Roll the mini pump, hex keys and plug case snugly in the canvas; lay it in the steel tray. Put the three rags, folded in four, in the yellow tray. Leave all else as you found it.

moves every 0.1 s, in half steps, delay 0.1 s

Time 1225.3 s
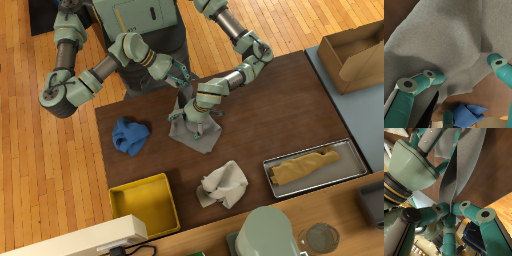C565 R474744406568571483498525597000t500494645i507507646m495506645e379710374 L474780384464593503541518411087t500568647i512493647m437463647e540745433

L493494491
L498494488
L500494486
L500494486
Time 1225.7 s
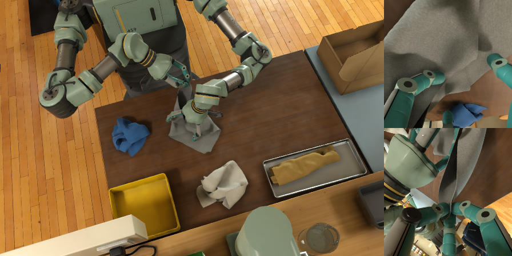C565 R474744406569571483498525597000t500494645i507507646m495506645e379710374 L473780383464593503541518411087t500568647i512493647m437463647e539745432

L500494486
L500494488
L502494488
hold
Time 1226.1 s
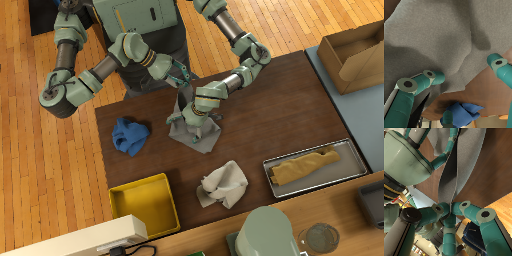C565 R474744406569571483498525597000t500494645i507507646m495506645e379710374 L473779380464593503541519411087t500568647i512493647m437463647e538744430

L501496496
hold
hold
hold
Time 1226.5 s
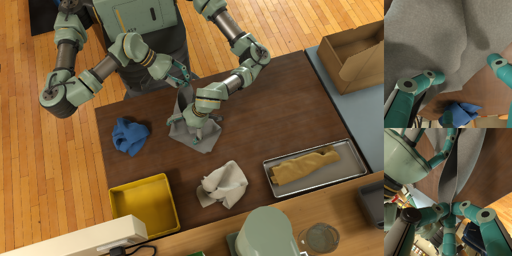C565 R474744406569571483498525597000t500494645i507507646m495506645e379710374 L473779379464593503541519411087t500568647i512493647m437463647e537744430

L504484499t500487500i505497500m504502500
L509470497t500480500m510506500
L515458494t500481500
L517454495t500487500m509506500
L517452495t500488500m509506500
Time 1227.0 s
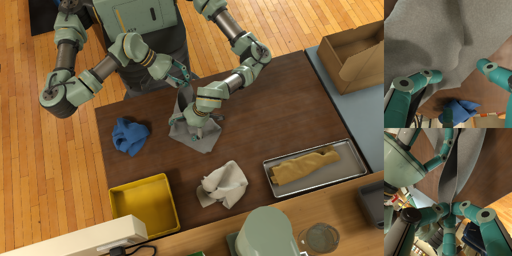C565 R474744406569571483498525597000t500494645i507507646m495506645e379710374 L474776379464593503541518411073t500551647i516491647m445468647e538742429

L517452493t500488500m510506500
L517452495t500487500m510505500
L517452493t500487500m510505500
L519452495t500487500m510506500
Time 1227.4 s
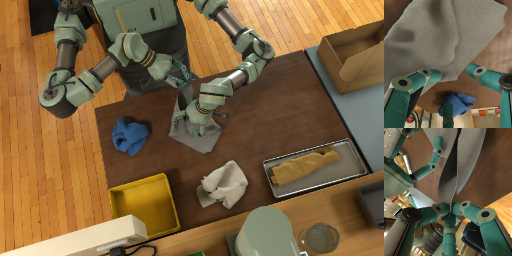C565 R474744406569571483498525597000t500494645i507507646m495506645e379710374 L477769377464593503541518411055t500536647i517490647m456475647e540736429

R498496502 L521452495t500488500m510506500
R498490500 L533452499495500503500t500494500m511506500
R499482496 L546454506493498507500t500496500m511506500
R499474492 L557454510488498508500m511506500
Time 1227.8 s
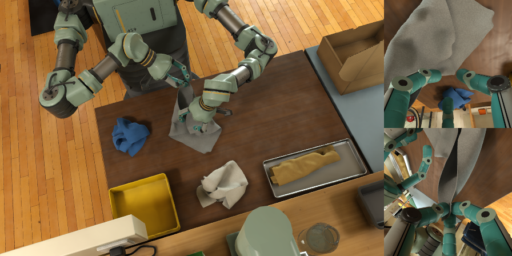C565 R474744406569571483498525597000t500494645i507507646m495506645e379710374 L481762376463593502541518411037t500522647i517490647m467481647e542730429

R497472491 L563456513488498510500m511507500
R498470489 L565456513488496510500t500497499i498501499m502502499e537504543
R496470489 L565458513488496510500t500494497i493504497m505503497e537504545
R496470489 L565458513488496510500t500500499i501500500m504502500
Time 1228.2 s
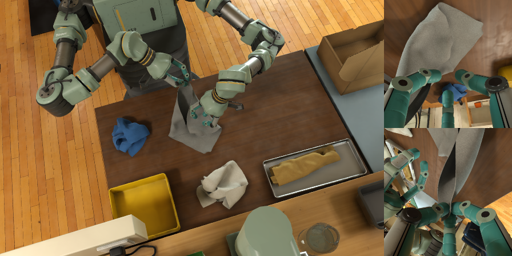C565 R474741405568571483498525597000t500494645i507507646m495506645e377707374 L490756377459591496541515410027t500520647i517490647m479488647e548729435

R496470489 L567458511488498510500t500502501i502499501
R497472491 L565458511488498510500
R498470489 L567456511488498510500
R498470489 L565456513486498510500
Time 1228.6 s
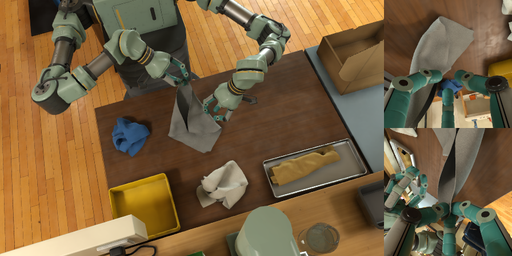C565 R474736403569571483498525597000t500494645i508507646m495506645e376704375 L500749379454588490542512410024t500520647i517491647m482490647e554728442

R496470489 L565456513486498510500
R496470489 L565456513486496510500
R498470489 L563456513488496510500
R502464486500496502500 L548448516490496512500
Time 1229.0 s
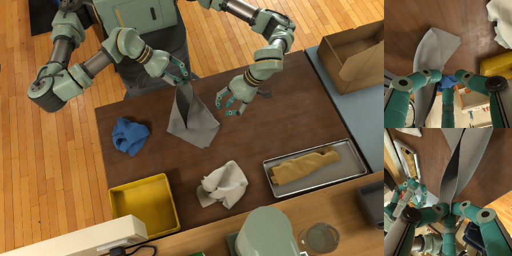C565 R473732401568571483498525597000t500494645i508507646m495506645e374700375 L510743380449584483543508410024t500520647i517491647m482490647e559727449

R507460483501492504500 L529440521490498512500
R512456480501488504500 L514432525490498512500
R514452478501486504500 L508428526490498511500
R514452478501484504500e512494502 L506428527490498511500
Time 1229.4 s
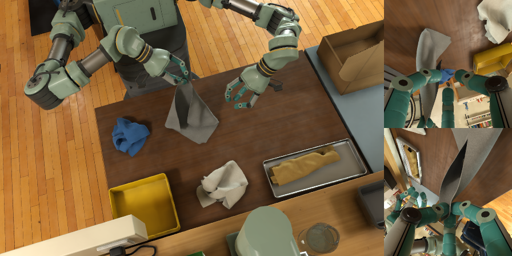C565 R475727398568572485494525597000t500494645i508507646m495506645e373697376 L517735383444580478544505410024t500520647i517491647m482490647e562725454

R514452480501484506500 L506426527492498513500
R515452480501484506500 L506426527492498513500
R515452480501486506500 L506428527492498513500
R516450478499486504500 L506428527490498511500
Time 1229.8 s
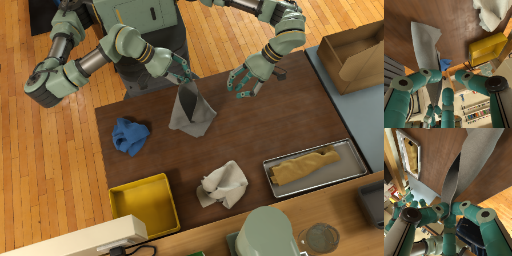C565 R477720395566574492485524596000t500494645i508507646m495506645e375695376 L518724386440575473545504411024t500520647i517491647m482490647e564721458

R514452478499486504500 L506428527490498511500
R514452478501486504500 L504428525490498512500
R514452478501486506500 L504428525492498513500
R516452478501486506500 L506428525492498513500
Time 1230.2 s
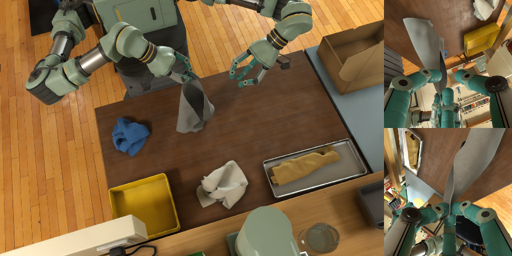C565 R480713391565576497478523595000t500494645i508507646m495506645e378692377 L519713390436570469545502411024t500520647i517491647m482490647e566717461

R516452478501486506500 L506426527492498513500
R515452480501484504500 L506426527490498512500
R514452480501486504500 L504430525490498511500
R515460482 L493446515
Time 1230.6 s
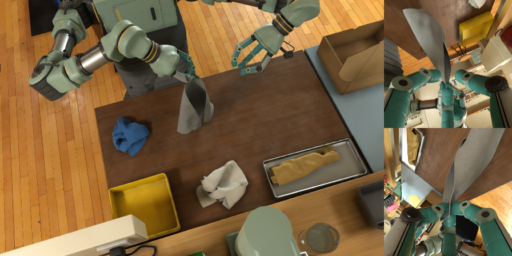C565 R482706388562579502469521593000t500494645i508507646m495506645e382688378 L520702394431564465546501411024t500520647i517491647m482490647e567714464

R518468487500494502500 L483464503
R520476489 L473478493
R522478491 L470486487500500502500
R520480491 L468490486
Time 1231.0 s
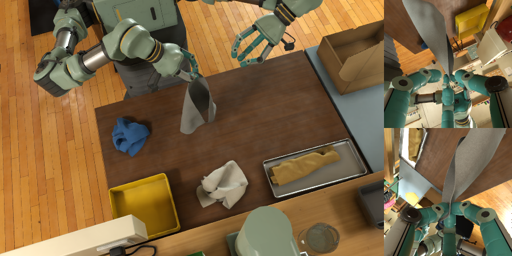C565 R486701385560580506465520591000t500494645i508507646m495506645e387685379 L519695395430561463547500412024t500520647i517491647m482490647e567711464

R522480491 L468490486
R521480493 L468488486
R519480493 L470488487
R513484496
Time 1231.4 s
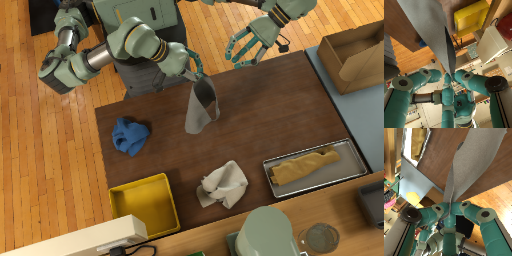C565 R489699384560580506465520591000t500494645i508507646m495506645e391683380 L515694392429560463547501412024t500520647i517491647m482490647e566711460

L485494495
hold
hold
hold
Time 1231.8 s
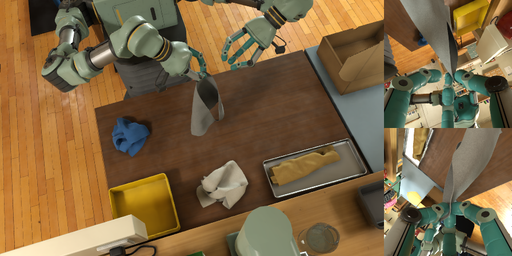C565 R491697383560580506465520591000t500494645i508507646m495506645e393682381 L512693391429560463547500412024t500520647i517491647m482490647e565710458

hold
hold
hold
hold
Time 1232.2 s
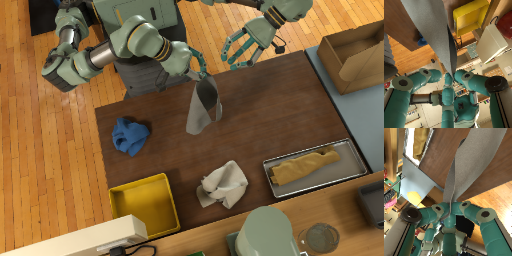C565 R491697383560580505465521591000t500494645i508507646m495506645e393682381 L512693391429560463547500412024t500520647i517491647m482490647e565710458

hold
hold
hold
hold
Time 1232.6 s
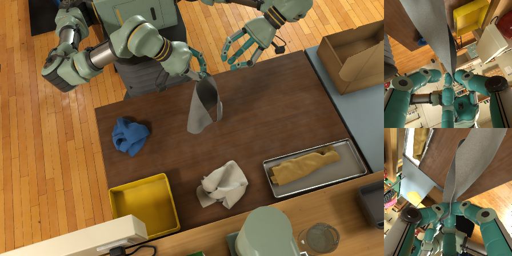C565 R491697383560580505465521591000t500494645i508507646m495506645e393682381 L512693391429560463547500412024t500520647i517491647m482490647e565710458

hold
hold
hold
hold
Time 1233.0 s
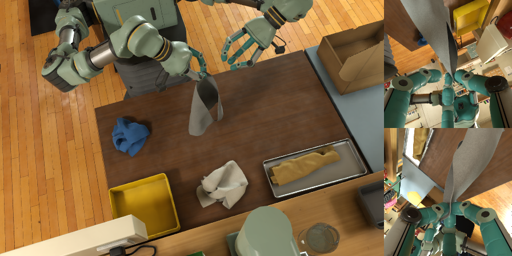C565 R491697383560580505465521591000t500494645i508507646m495506645e393682381 L512693391429560463547500412024t500520647i517491647m482490647e565710458

hold
hold
hold
hold
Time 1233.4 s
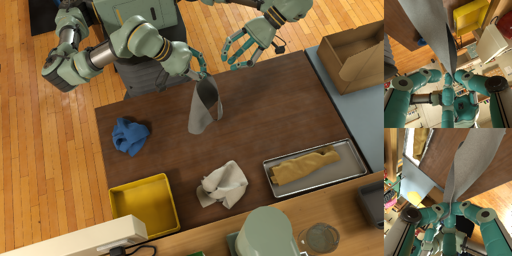C565 R491697383560580505465521591000t500494645i508507646m495506645e393682381 L512693391429560463547500412024t500520647i517491647m482490647e565710458

hold
hold
hold
hold
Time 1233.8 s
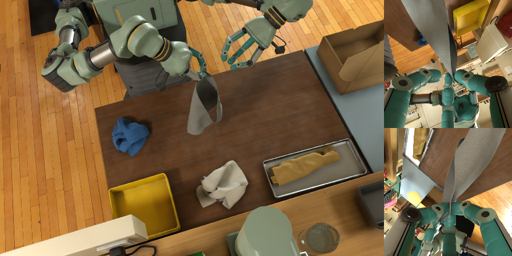C565 R491697383560580505465521591000t500494645i508507646m495506645e393682381 L512693391429560463547500412024t500520647i517491647m482490647e565710458

hold
hold
hold
hold
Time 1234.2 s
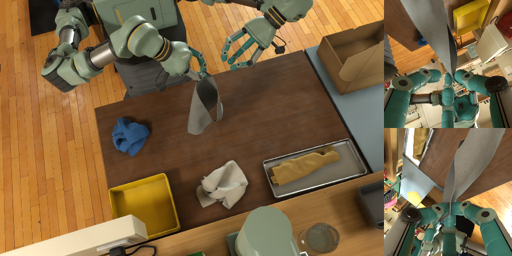C565 R491697383560580505465521591000t500494645i508507646m495506645e393682381 L512693391429560463547500412024t500520647i517491647m482490647e565710458

hold
hold
hold
hold
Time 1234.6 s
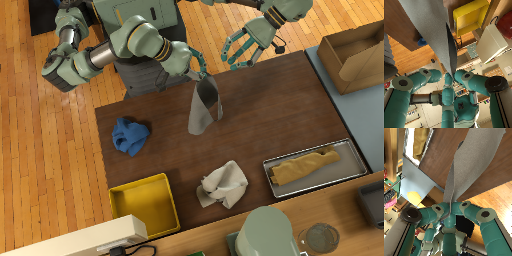C565 R491697383560580505465521591000t500494645i508507646m495506645e393682381 L512693391429560463547500412024t500520647i517491647m482490647e565710458

hold
hold
hold
hold
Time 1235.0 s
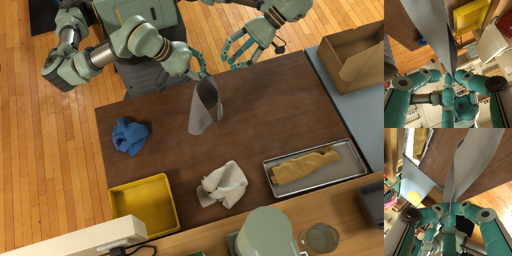C565 R491697383560580505465521591000t500494645i508507646m495506645e393682381 L512693391429560463547500412024t500520647i517491647m482490647e565710458

hold
hold
hold
hold
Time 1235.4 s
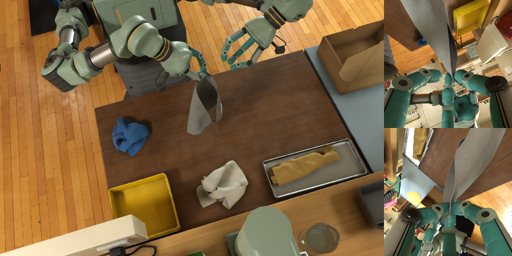C565 R491697383560580505465521591000t500494645i508507646m495506645e393682381 L512693391429560463547500412024t500520647i517491647m482490647e565710458

hold
hold
hold
hold
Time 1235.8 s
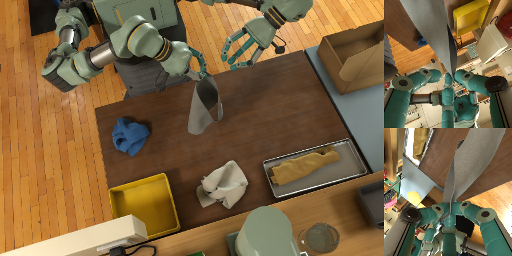C565 R491697383560580505465521591000t500494645i508507646m495506645e393682381 L512693391429560463547500412024t500520647i517491647m482490647e565710458

hold
hold
hold
hold
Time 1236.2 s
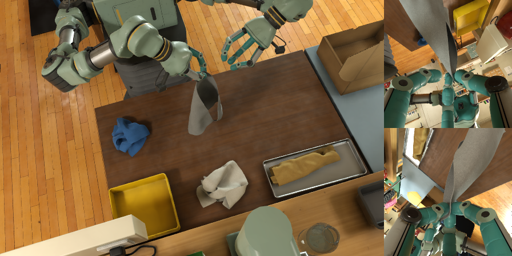C565 R491697383560580505465521591000t500494645i508507646m495506645e393682381 L512693391429560463547500412024t500520647i517491647m482490647e565710458

hold
hold
hold
hold
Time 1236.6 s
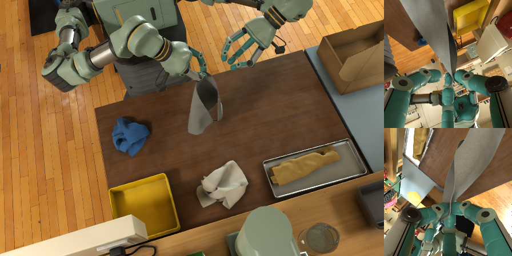C565 R491697383560580505465521591000t500494645i508507646m495506645e393682381 L512693391429560463547500412024t500520647i517491647m482490647e565710458

hold
hold
R498496502500494500500 L491504503
R498496502500486500500 L486510502
R498496500500480500500 L482516499
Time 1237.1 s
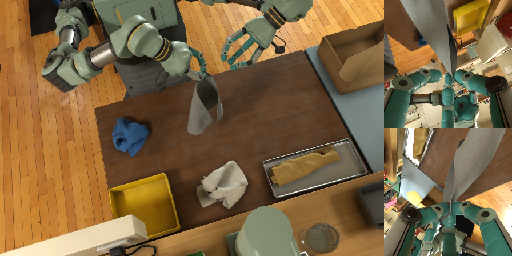C565 R491697383560580506464521591000t500494645i508507646m495506645e393682381 L512693391429560463547500412024t500520647i517491647m482490647e565710458

R498498500500478498500 L480516499
R498498500500476498500 L480516499
R496498499500476498500 L480518501
R496498501500476500500 L480518501
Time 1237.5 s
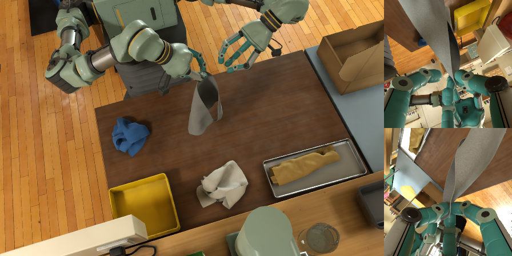C565 R491697383560579512455520587000t500494645i508507646m495506645e395684381 L510696391429560463547501412024t500520647i517491647m482490647e565712458

R498496502500476500500 L480518501
R498496502500476500500 L480518499
R498496502500478500500 L480518499
R498498502500484500500 L480516497
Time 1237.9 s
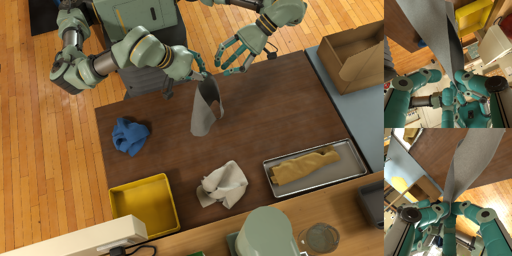C565 R491697383557579520444520580000t500494645i508507646m495506645e398686381 L507700390429560463547500412024t500520647i517491647m482490647e565715458

L479514494
L479512492
L479512494
L479512492
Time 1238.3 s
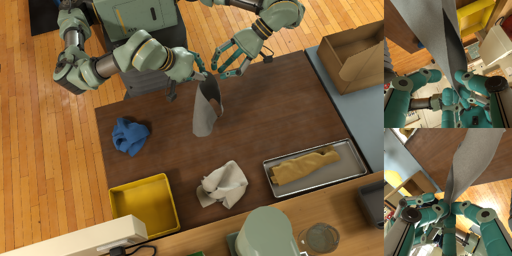C565 R491697383556579524438520576000t500494645i508507646m495506645e399686381 L504702389429560463547501412024t500520647i517491647m482490647e564717457

L481512493
L481512493
L481512493
L479510492
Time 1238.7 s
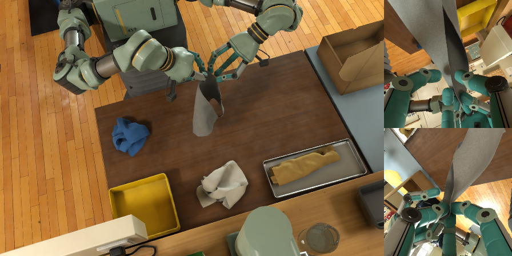C565 R491697383556579524438520576000t500494645i508507646m495506645e399686381 L502705388429560463547501412024t500520647i517491647m482490647e563719455

L479510492
L479512492
L481512493
hold
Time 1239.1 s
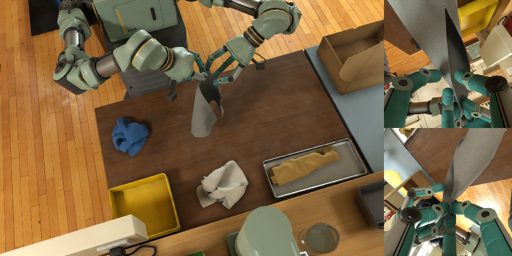C565 R491697383556579524438520576000t500494645i508507646m495506645e399686381 L499707387429560463547500412024t500520647i517491647m482490647e562720454

L490502498
hold
hold
hold
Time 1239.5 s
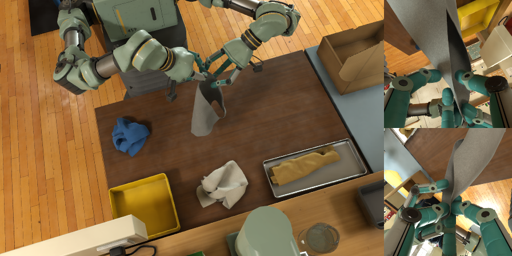C565 R491697383556579524438520576000t500494645i508507646m495506645e399686381 L498708386429560463547501412024t500520647i517491647m482490647e562721453

hold
hold
hold
L496498501
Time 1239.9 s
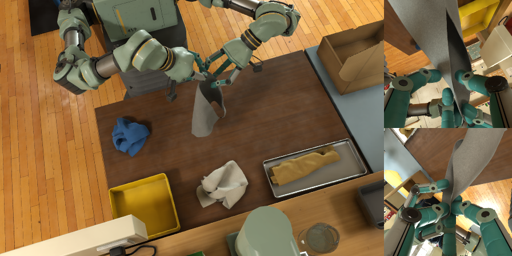C565 R491697383556579524438520576000t500494645i508507646m495506645e399686381 L498708386429560463547501412024t500520647i517491647m482490647e562721453

hold
hold
hold
hold
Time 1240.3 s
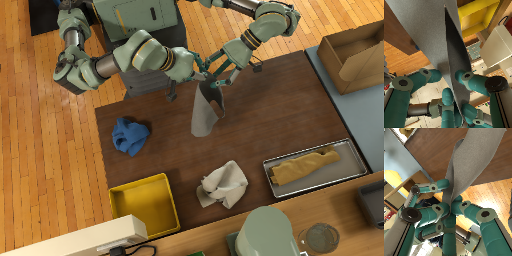C565 R491697383556579524438520576000t500494645i508507646m495506645e399686381 L497708386429560463547500412024t500520647i517491647m482490647e562721453

hold
hold
hold
hold
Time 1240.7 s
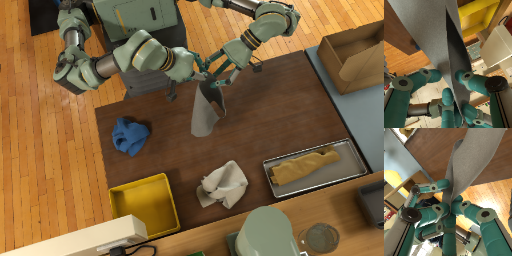C565 R491697383556579524438520576000t500494645i508507646m495506645e399686381 L497708386429560463547500412024t500520647i517491647m482490647e562721453

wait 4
Lt500494500i495502500m505503500
hold
Lt500494500i495503500m505503500
Lt500494500i495503500m505503500
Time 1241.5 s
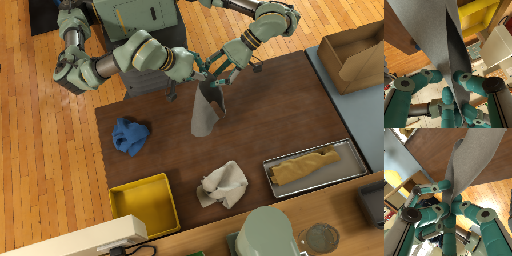C565 R491697383556579524438520576000t500494645i508507646m495506645e399686381 L497708386429560463547500412017t500516647i514492647m485492647e562721453

Lt500494500i495503500m505503500
Lt500494500i495503500m505503500
Lt500494499i495503499m506503499
Lt500493499i494504499m506504499
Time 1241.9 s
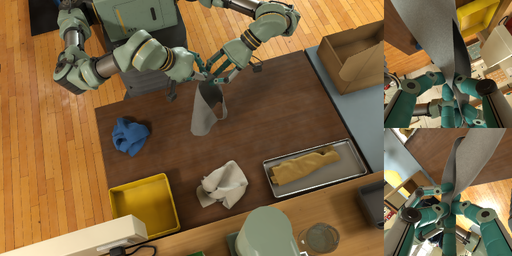C565 R491697383556579524438520576000t500494645i508507646m495506645e399686381 L497708386429560463547500412005t500510647i509494647m490494648e562721453

Lt500493499i494504499m507504499
Lt500498498i493505498m503502498
R496496501 Lt500493497i493505496m508505496
Lt500491496i492506495m509506495
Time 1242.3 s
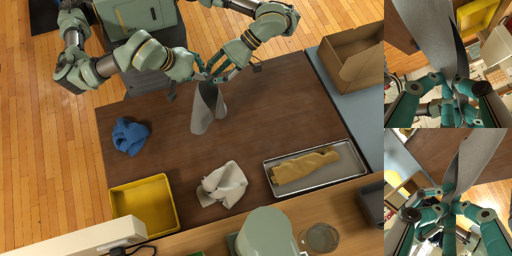C565 R491697383556579524438520576000t500494645i508507646m495506645e399686381 L497708386429560463547500412003t500509649i508494649m492495649e562721453

hold
hold
hold
hold
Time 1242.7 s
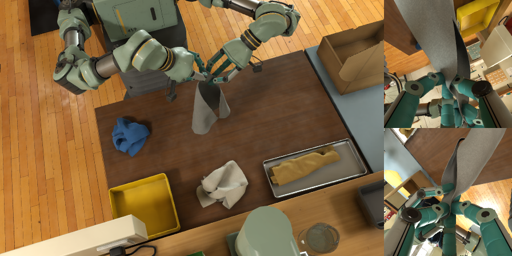C565 R491697383556579524438520576000t500494645i508507646m495506645e399686381 L497708386429560463547500412002t500508649i508494649m492495649e562721453

hold
hold
hold
hold
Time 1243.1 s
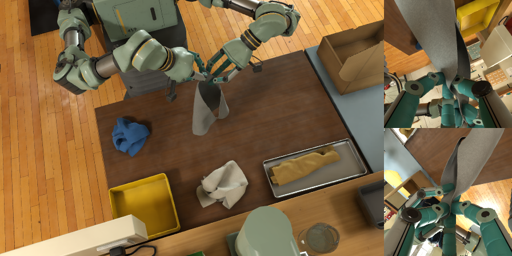C565 R491697383556579524438520576000t500494645i508507646m495506645e399686381 L497708386429560463547500412002t500507649i508494649m491495649e562721453

hold
hold
hold
hold
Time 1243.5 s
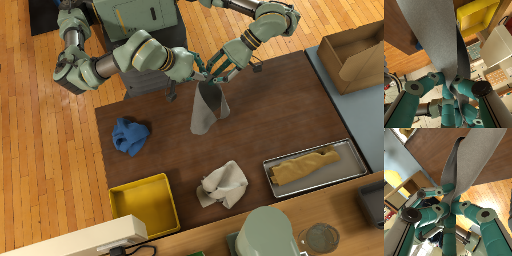C565 R491697383556579524438520576000t500494645i508507646m495506645e399686381 L497708386429560463547500412003t500507649i508494649m491495649e562721453

hold
hold
hold
hold
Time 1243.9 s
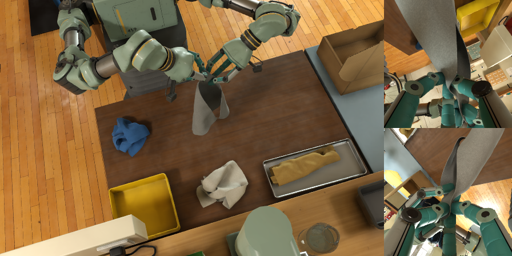C565 R491697383556579524438520576000t500494645i508507646m495506645e399686381 L497708386429560463547500412003t500507649i508494649m491495649e562721453

hold
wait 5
L499502504
L501506504
L503510505
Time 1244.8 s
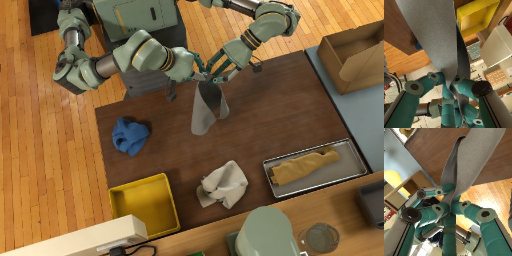C565 R491697383556579524438520576000t500494645i508507646m495506645e399686381 L497708386429560463547500412003t500507649i508494649m491495649e562721453

L505510505
L505512505
L505514505
L505514505m509506495
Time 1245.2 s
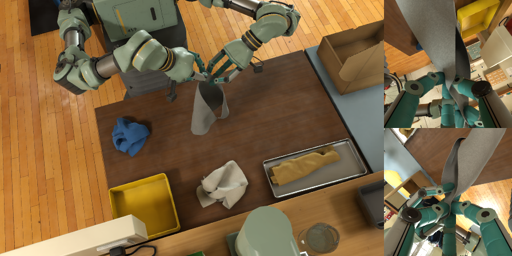C565 R491697383556579524438520576000t500494645i508507646m495506645e399686381 L498710386429560463547500412003t500507648i509494649m491494649e562722454

L507514505500500498500
L507514505
L507516505
L507518505
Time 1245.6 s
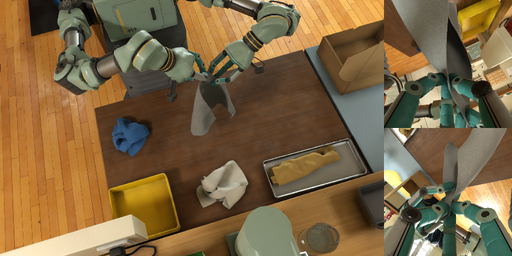C565 R492697383556579524438520576000t500494645i508507647m495506645e399687381 L499711387429560462547500412001t500507648i507494649m493494649e563724455

L507518505
L507518505
L507518505
L507520505
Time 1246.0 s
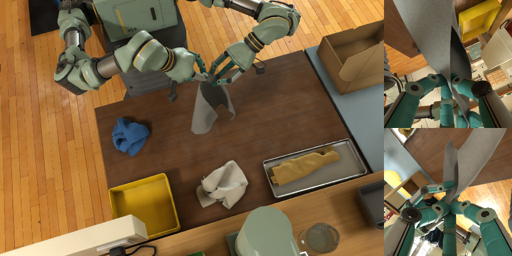C565 R492698383555580524438520576001t500494645i508507647m494507646e400687381 L500713387429560463547500412002t500507648i506493648m492493649e563725457

L507520505
L509520506
L509522506
hold
